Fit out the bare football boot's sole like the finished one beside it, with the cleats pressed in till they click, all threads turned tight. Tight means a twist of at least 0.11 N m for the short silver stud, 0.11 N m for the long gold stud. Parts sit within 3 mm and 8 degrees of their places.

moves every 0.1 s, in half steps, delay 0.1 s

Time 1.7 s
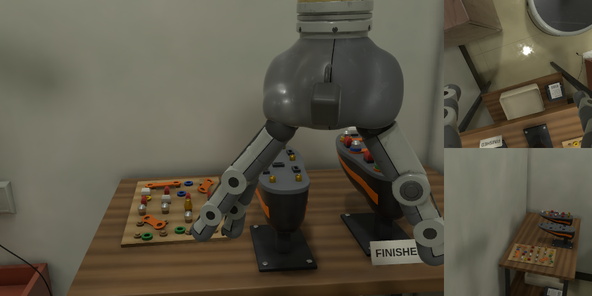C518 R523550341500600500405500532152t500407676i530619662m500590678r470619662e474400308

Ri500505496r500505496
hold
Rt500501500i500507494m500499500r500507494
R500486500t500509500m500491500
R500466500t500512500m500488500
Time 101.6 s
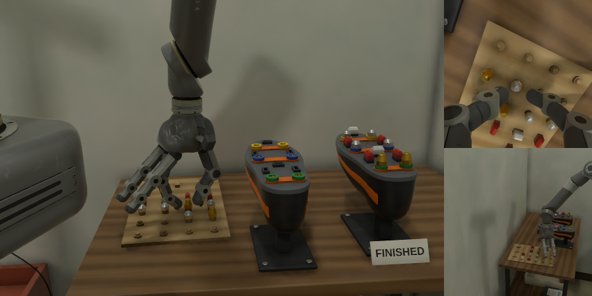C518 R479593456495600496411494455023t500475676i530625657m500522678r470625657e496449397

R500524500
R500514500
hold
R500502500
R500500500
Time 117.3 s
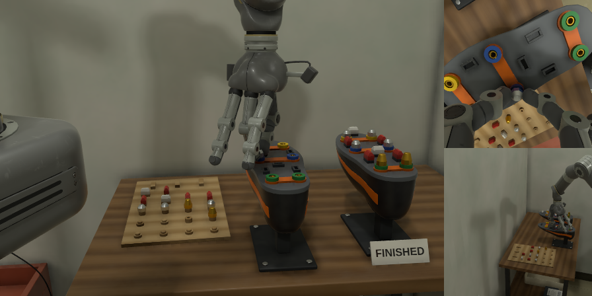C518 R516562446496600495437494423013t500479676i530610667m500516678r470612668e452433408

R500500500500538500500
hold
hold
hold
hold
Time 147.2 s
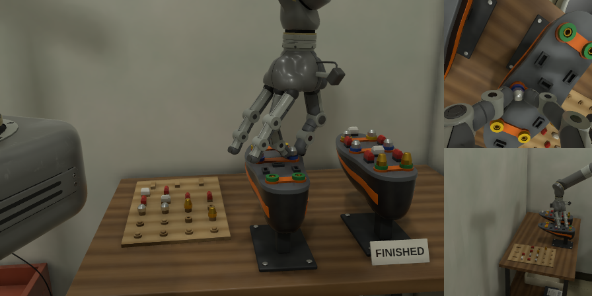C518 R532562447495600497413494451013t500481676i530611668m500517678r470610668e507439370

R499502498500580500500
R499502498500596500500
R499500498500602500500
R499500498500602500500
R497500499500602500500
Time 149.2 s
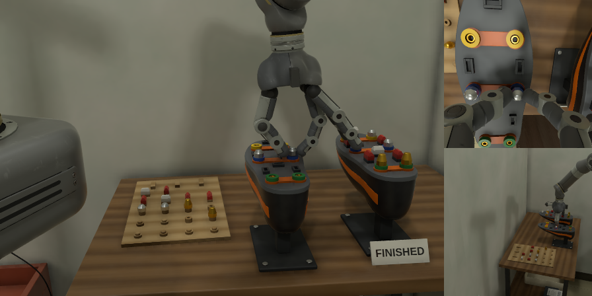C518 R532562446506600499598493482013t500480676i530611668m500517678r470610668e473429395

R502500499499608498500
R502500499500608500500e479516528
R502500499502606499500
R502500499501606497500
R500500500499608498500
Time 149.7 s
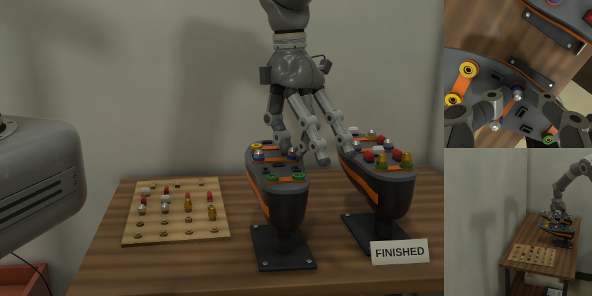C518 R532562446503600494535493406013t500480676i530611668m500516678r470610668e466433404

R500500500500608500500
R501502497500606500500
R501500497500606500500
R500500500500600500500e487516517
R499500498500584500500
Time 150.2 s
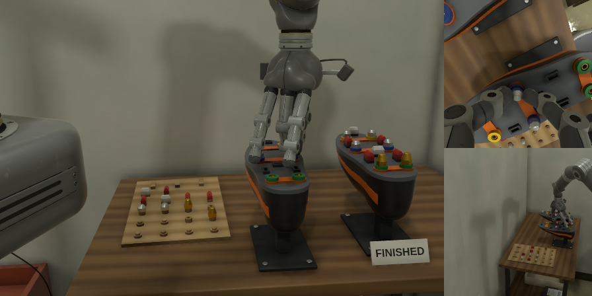C518 R531562446496600495431493428013t500480676i530611668m500516678r470610668e461439411

R499500498500560500500
R499500498500528500500
hold
hold
hold
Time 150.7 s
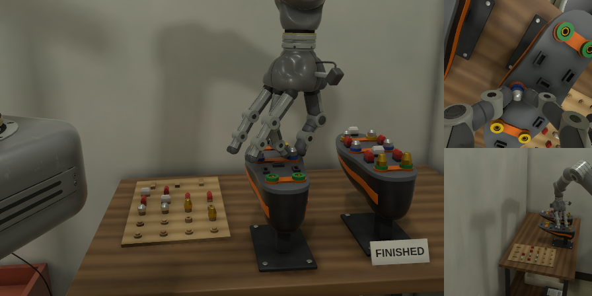C518 R531562446495600496414494450013t500480676i530611668m500516678r470610668e460440412

hold
hold
R499500498500500500500t500503499m500497498
Rt500501500m500499500
Rt500499500m500501500
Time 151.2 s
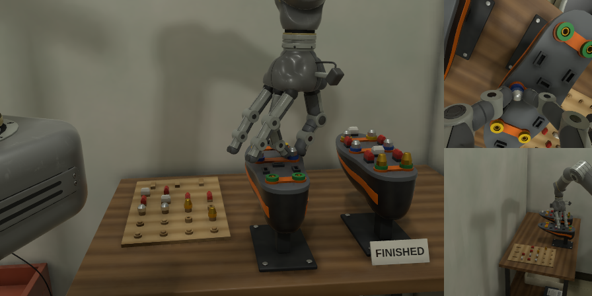C518 R531562446495600496414494450013t500480676i530611668m500516678r470610668e460440412

Rt500498500m500503500
Rt500496500m500504500
hold
hold
Rt500500499i500505496r500505496
R501498502500492500500i500509493r500509493
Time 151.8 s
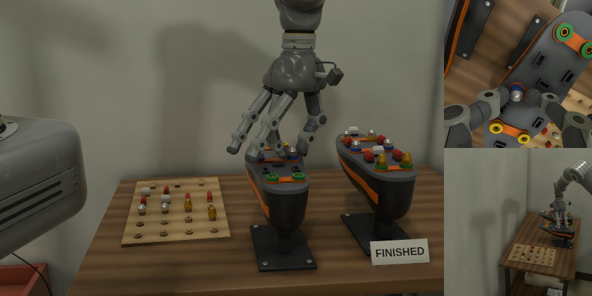C518 R531562446495600496414494450022t500475677i530611668m500521679r470611668e460440412

R501496502500466500500i500511492r500511492
R500494500500438500500t500501500i500509493r500509494
R499496498500414500500i500505496r500505496
R502498499500400500500r500502498
R500500500500394500500i500502499r500502498
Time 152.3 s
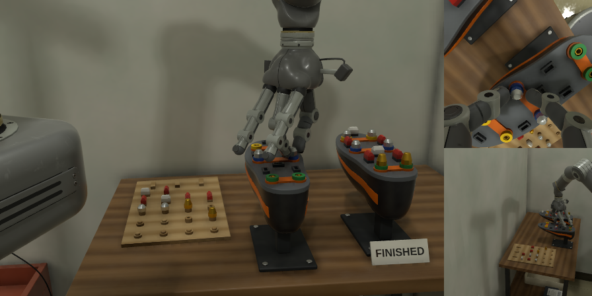C518 R531561446497600494452493413021t500477676i530623658m500521679r470622659e463437408

R500498500500392500500r500504496
R500498500498392501500
R500500500498394501500
R500502500500394500500i500501499r500504496
R500500500500392500500
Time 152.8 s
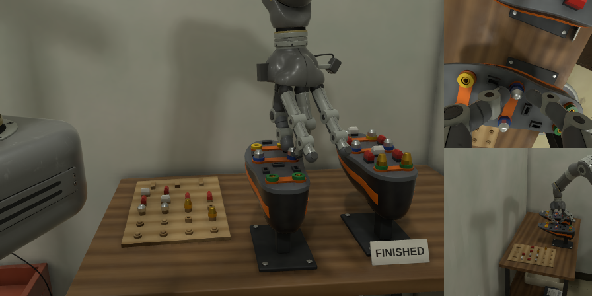C518 R532561446504600494550493414021t500477676i530624658m500521679r470622660e468432401

R499498498500392500500r500505496e530480464
R500498500500394500500
R500498500501394502500r500503497
R500500500499394503500
R500500500498394501500r500499500
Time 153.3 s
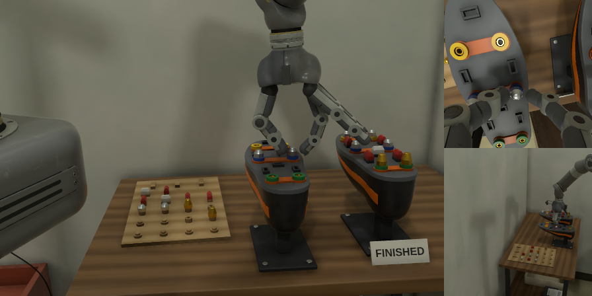C518 R532561446507600500600493499021t500477676i530623658m500521679r470625656e476427391

R500500500500394500500
R499500498500394500500
R501500497500396500500r500501500
R502500499498398501500r500500501
R500500500499400503500r500500501
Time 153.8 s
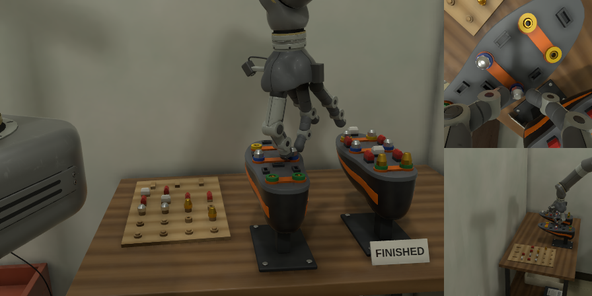C518 R532561446505600505553493585021t500477676i530623658m500521679r470626656e486427382

R501500502501398502500
R502500499500398500500
R499500498498398501500r500501499
R498500501498398501500
R501500502500398500500e539522475
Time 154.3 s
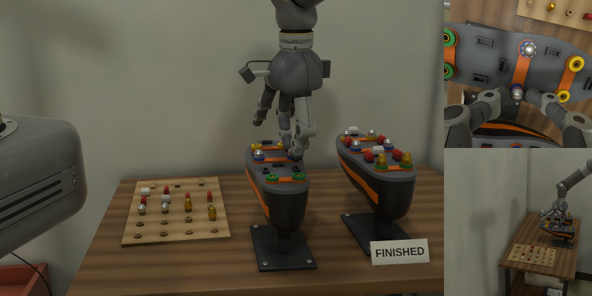C518 R531561447497600505450494586021t500477676i530623658m500521679r470623658e496430375

R502502499500398500500
R502500499498398501500
R500500500498398501500
R498502501500398500500
R500502500500398500500
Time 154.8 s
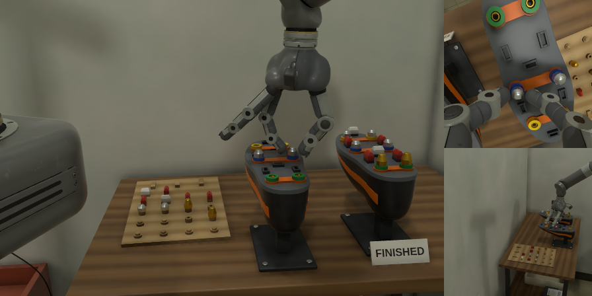C518 R531561446494600500400494506021t500477676i530623658m500521679r470623658e504436371

R500502500498406501500t500505500m500494499
R500504500498422501500
R500504500500448500500t500505500m500494500
R500502500500478500500t500501500m500499500
Rt500503499i500499500m500495498r500499500
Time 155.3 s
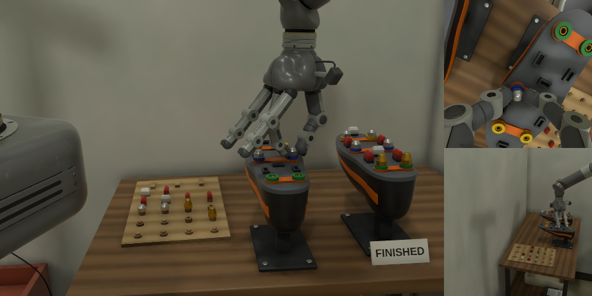C518 R532562446495600496415494448014t500480676i530623658m500517679r470623658e507439371

Ri500497502r500497503
Rt500504499i500496503m500494498r500496503
R498500501500514500500i500499501r500498502
R498500501500542500500i500501499
R499500498500568500500r500496503
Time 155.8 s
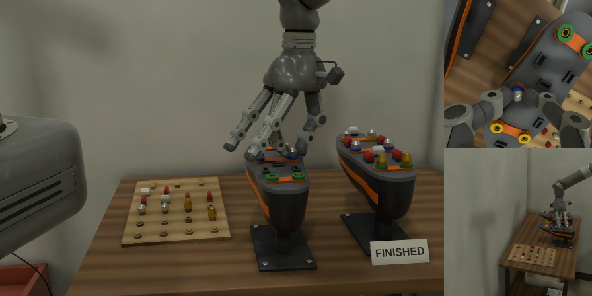C518 R532562446495600497411494456013t500480676i530615665m500516678r470619662e506439371

R500500500502588499500r500497502
R498500501502600499500i500498501
R498500501500602500500i500496503r500497502
R500502500500602500500
R500500500502602499500i500496503r500496503
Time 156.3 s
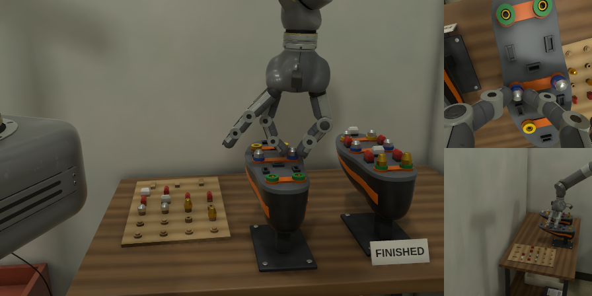C518 R531562446495600502409494541013t500480676i530614666m500516678r470614665e501434373

R500500500502604499500e477482509
R501500502500602500500
R501500502500602500500
R500500500502602499500
R500500500502602499500
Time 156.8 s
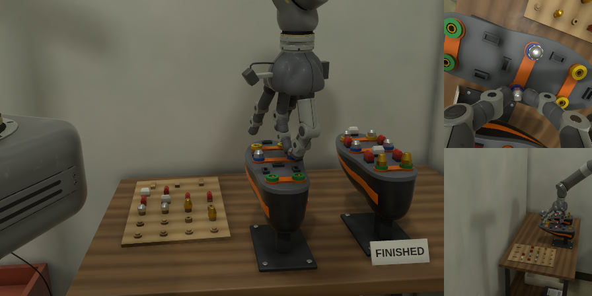C518 R531562446500600506494494600013t500480676i530611668m500516678r470611668e492429378

R500500500500602500500
R501500502500602500500
R502500499502602499500
R502500499502602499500
R502500499500604500500
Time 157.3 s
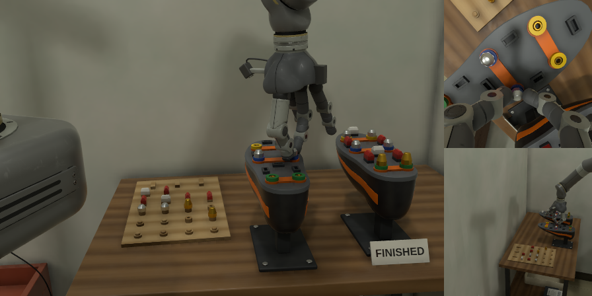C518 R532562446505600505573493568013t500480676i530611668m500516678r470611668e482427386

R502500499499606498500
R502500499499608498500
R500500500500608500500
R500502500500608500500
R502502499499608498500
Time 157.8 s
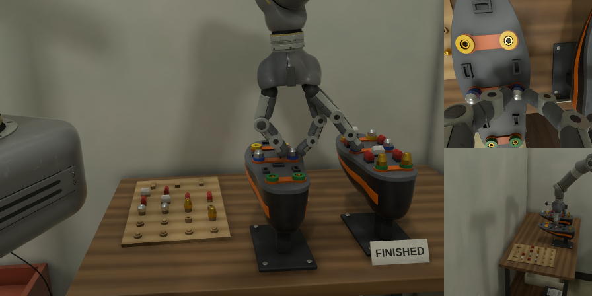C518 R532562446506600497592494462013t500480677i530611668m500516678r470611668e473429396

R499500498499606498500e478514529
R499502498500606500500
R501502497502608499500
R500500500499608498500
R500500500500606500500
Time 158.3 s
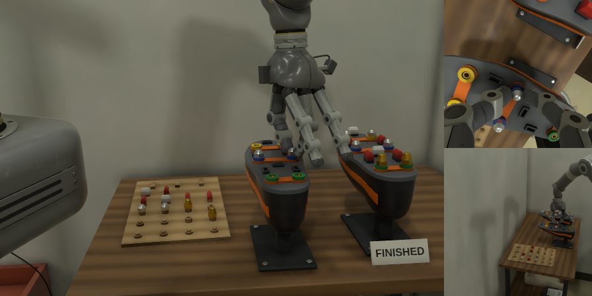C518 R532562446502600494524493403013t500479677i530611668m500516678r470611668e466434405

R499502498500606500500
R499500498500606500500
R500502500500606500500
R500502500500592500500
R499500498500572500500
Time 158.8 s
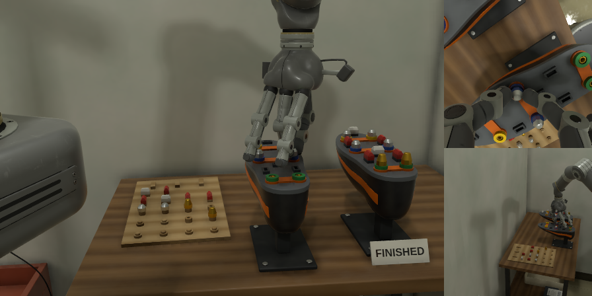C518 R532562446496600495430493428013t500480677i530611668m500516678r470611668e461439412

R500500500499544498500
R500502500500516500500
hold
R500500500500498500500
hold
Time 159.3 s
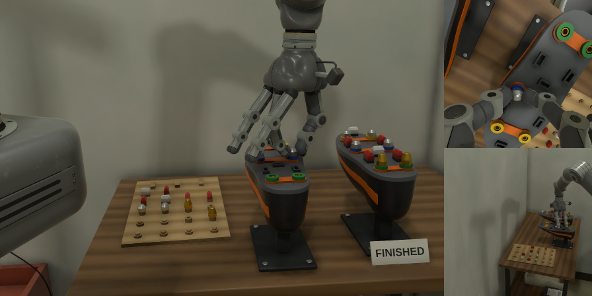C518 R532562446495600497414494450013t500480677i530611668m500516678r470611668e459441413

Rm500496499
Rt500502499m500498499
Rt500499500m500501500
Rt500498500m500502500
Rt500497500m500503500
Rt500496500m500503500
Rt500497500i500501499m500503500r500501499
Rt500499500i500507495r500507495
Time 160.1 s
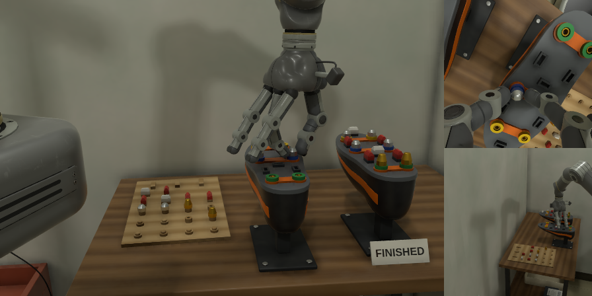C518 R531562446495600496414494450020t500476677i530611668m500520678r470611668e459441413

R500498500500498500500i500510492r500510492
R500496500500478500500t500501500i500510492r500510492
R500494500500452500500t500501499i500507494r500507494e513486483
R502496499500424500500i500505496r500505496
R502498499500404500500
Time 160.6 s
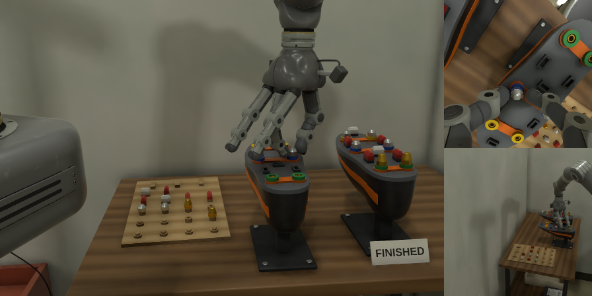C518 R531561446496600495430494429022t500476676i530622659m500521678r470622659e462438410

R499500498500394500500
R498500501500392500500
R500498500498392501500
R500498500498394501500
R499500498500394500500
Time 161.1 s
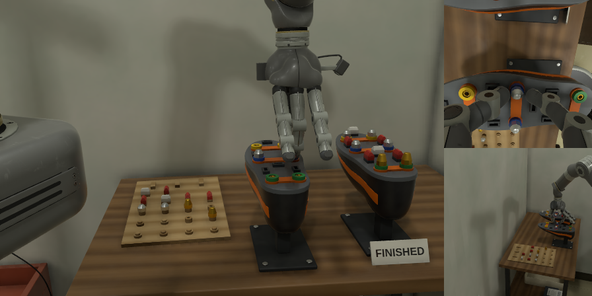C518 R532561446502600493524493403021t500476676i530625657m500521678r470625657e467433403

R500500500500394500500
R500500500500392500500
R500500500500392500500e532482463
R499500498498394501500
R501498497498394501500
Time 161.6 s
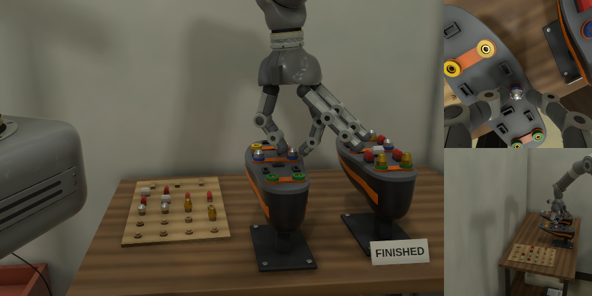C518 R532561446507600498596492472021t500476676i530625657m500521678r470625657e474428394

R500500500501394502500
R500500500501394502500
R500500500498396501500
R500500500498396501500
R500500500501398502500
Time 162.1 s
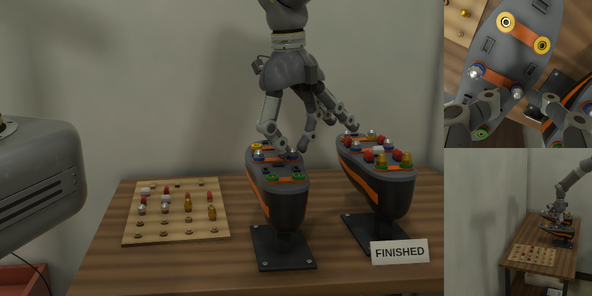C518 R532561447506600504574493567021t500476676i530625657m500521678r470625657e483427385

R502500499501398502500
R502500499500398500500
R500500500500398500500
R500500500498400501500
R500500500498398501500
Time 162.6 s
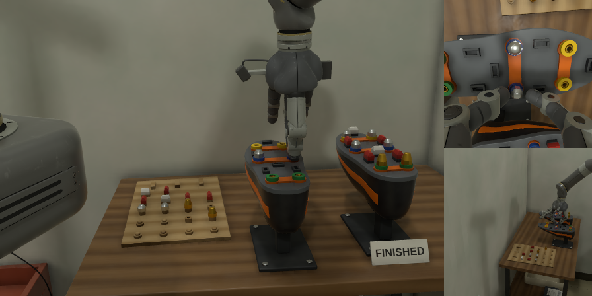C518 R532561447500600506485494599021t500476676i530625657m500521678r470625657e493429377

R500500500500398500500
R500500500500398500500
R500500500498398501500e536524482
R500500500498398501500
R500502500498398501500
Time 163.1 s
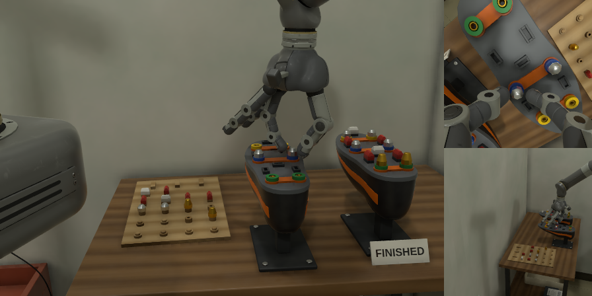C518 R532561447495600502409494542021t500476676i530625657m500521678r470625657e502435372

R498502501500398500500
R500502500500402500500t500505500m500494500
R500504500498416501500
R500504500498436501500m500494500
R498502501500466500500t500501500m500498499
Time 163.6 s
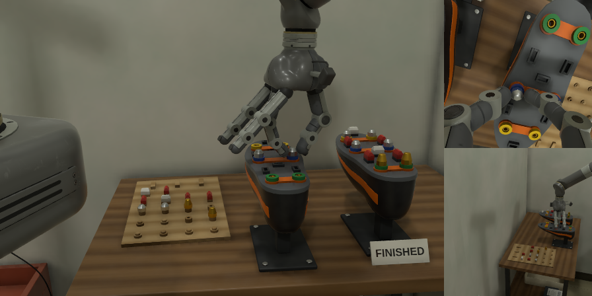C518 R532562446495600497410494456014t500479676i530625657m500517679r470625657e507439371

R500500500500490500500t500503499i500498501m500495498r500498501
Ri500496504r500496504
Ri500495504m500495498r500495504
R498500501500508500500i500492506r500492506
R498500501500532500500
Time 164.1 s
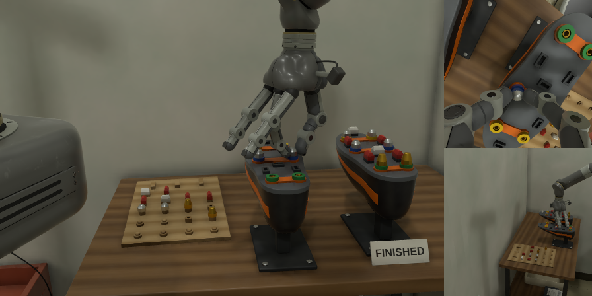C518 R532562446495600496414494449013t500480676i530620661m500516678r470620661e507439371

R500500500502560499500i500493505r500493505
R500500500502584499500
R500500500500598500500
R500500500500602500500
R500500500502602499500t500503499i500498501r500498501
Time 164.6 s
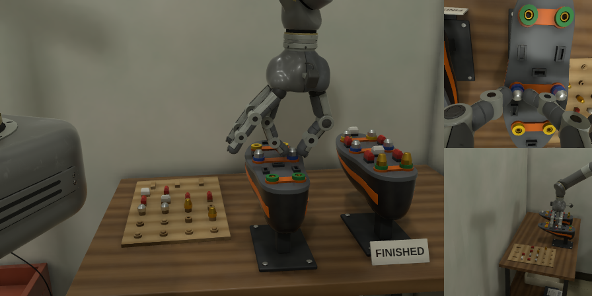C518 R532562446494600500402494517013t500480676i530612667m500516678r470612667e503435372

R500500500502604499500
R500500500500604500500e478484510
R501500502500602500500
R500500500502602499500
R500500500502604499500
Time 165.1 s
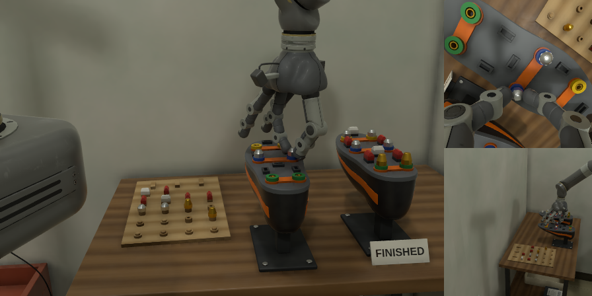C518 R531562446499600506469494595013t500480676i530610668m500516678r470610668e495430376

R500500500500604500500
R500500500500604500500
R502500499500602500500
R502500499502602499500
R502500499502604499500
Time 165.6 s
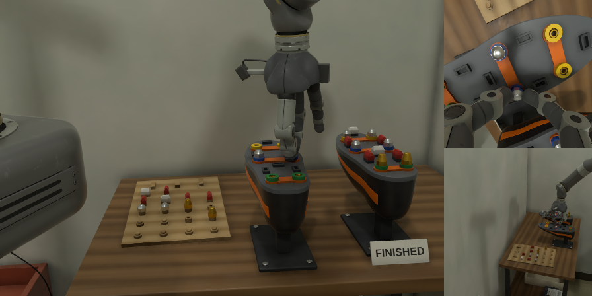C518 R532562447504600505555494583013t500480676i530610668m500516678r470610668e485427384

R500500500500604500500
R500500500499604498500
R502500499499606498500
R502500499500610500500
R502502499500612500500
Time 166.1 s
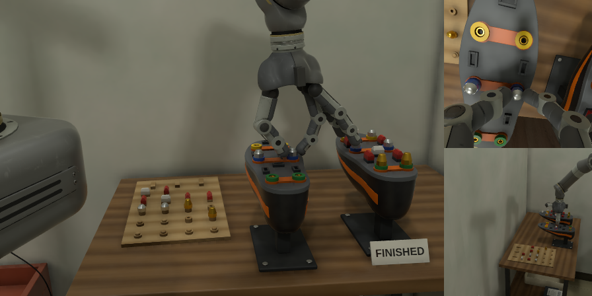C518 R532562446507600499600493497013t500479676i530610668m500516678r470610668e475428394

R500502500499612498500
R500500500499612498500e474516531
R500502500502614499500
R500502500502614499500
R500500500500612500500
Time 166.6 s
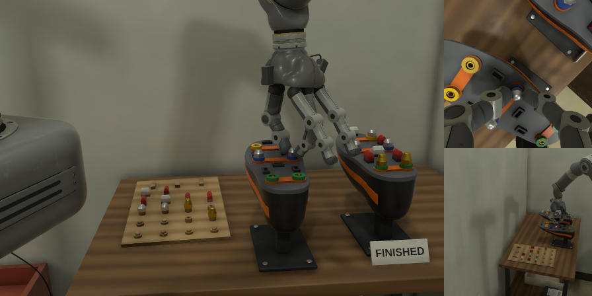C518 R532562446503600494543494410013t500479676i530610668m500516678r470610668e467433403

R500502500500614500500
R500502500500614500500
R500500500500612500500
R500500500499612498500
R500500500499614498500e480518521
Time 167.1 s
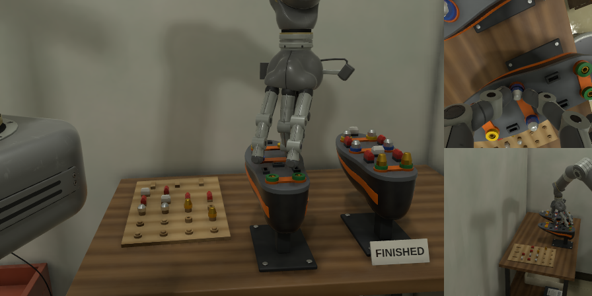C518 R532562446496600495440494420013t500479676i530610668m500516678r470610668e461439411

R500502500500600500500
R499502498501582502500e468532532
R500500500500552500500e463532533
R500500500499520498500
hold
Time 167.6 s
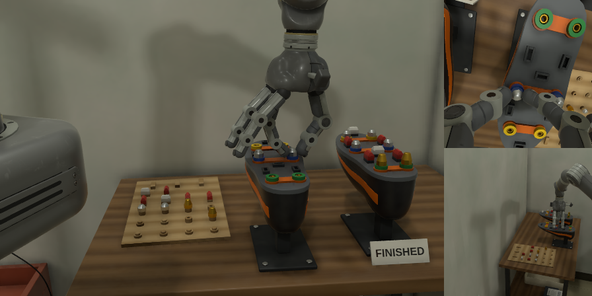C518 R531562447494600498402494482013t500479676i530610668m500516678r470610668e455445417

hold
Rm500496499
R500500500500500500500t500502500m500498500e496506505
Rt500499500m500501500e492508507
Rt500498500m500501500
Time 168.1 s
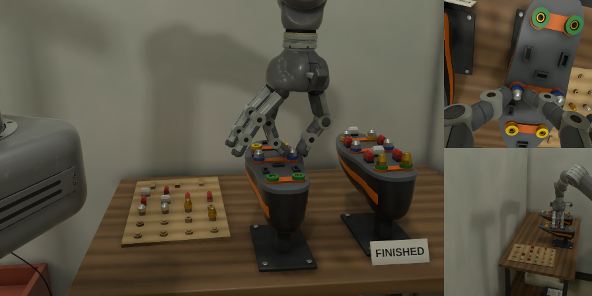C518 R532562446494600498402494483014t500479676i530610668m500517678r470610668e454446418

Rt500497500m500503500
hold
hold
R500500500i500506496m500502500r500506496
Ri500510493r500510493
R500498500500482500500i500510493r500510492e495504503
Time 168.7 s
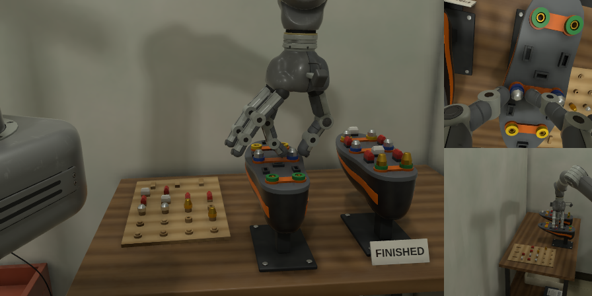C518 R532562446494600498402494483021t500476676i530615664m500520678r470615664e454446418

R500494500500454500500i500508494r500508494
R500494500500428500500i500505496r500506496
R502496499500406500500i500503497
R502500499498394501500r500501499
R500500500498390501500
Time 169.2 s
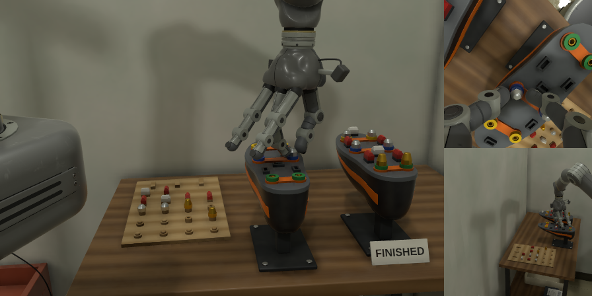C518 R532561446497600494447493415021t500476676i530624658m500521678r470623659e457442414

R500500500500390500500i500501499r500502498
R499500498500392500500r500503497
R500498500500404500500
R500500500500422500500
R500504500501450502500
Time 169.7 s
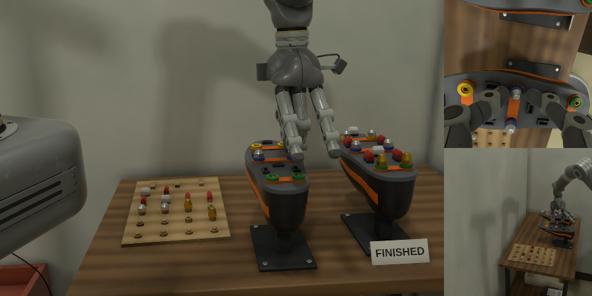C518 R532561446503600494528493404021t500476676i530624657m500521678r470622659e462435407

R499508498501480502500
R500508500503496501500
Rt500502500m500498500r500503498
R500502500t500501500m500494500
Rt500500501
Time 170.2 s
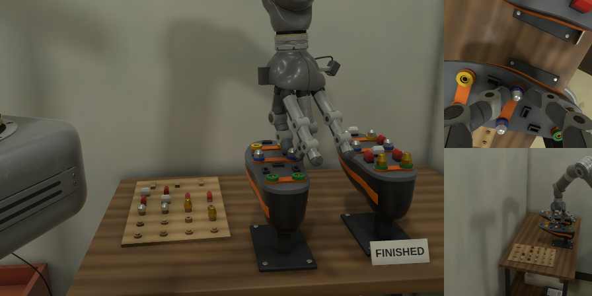C518 R532563446502600495537495407016t500478676i530624657m500518678r470624658e463435406

Rt500499500m500494500
Rt500501500m500499499
Rt500510496i500497503m500485493r500497503
Rt500519492i500494505m500473486r500493506
Rt500525489i500493506m500465481r500493506
Rt500518493i500492506m500473487r500492506
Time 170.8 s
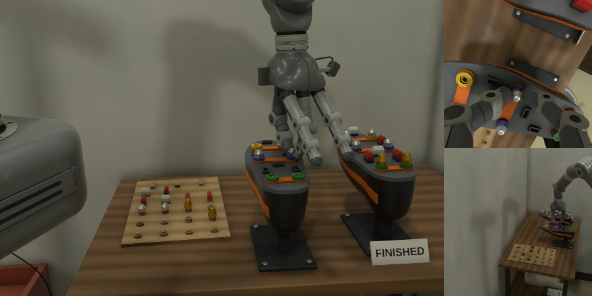C518 R532563446502600495537495407010t500480675i530619661m500514677r470619662e463435407

Rt500512495i500492506m500482492r500492506
Rt500510497i500492506m500485494r500492506
Ri500492505r500492505
Ri500492505r500492505
Ri500492505r500492505
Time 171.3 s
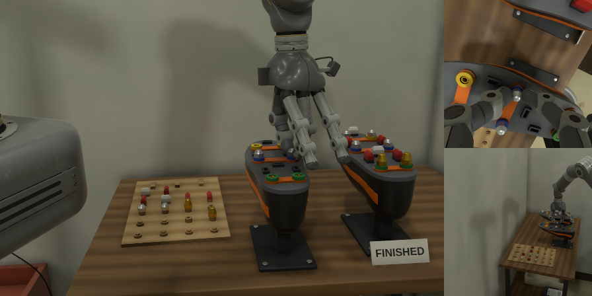C518 R532563446502600495537495407011t500480676i530608669m500514677r470608669e463435407

R500500500500514500500i500492505r500492505
R500500500500534500500i500492504r500493504
R500500500500554500500
R500500500500570500500t500512495i500496502m500483492
R500500500500574500500t500514494i500497501m500479491
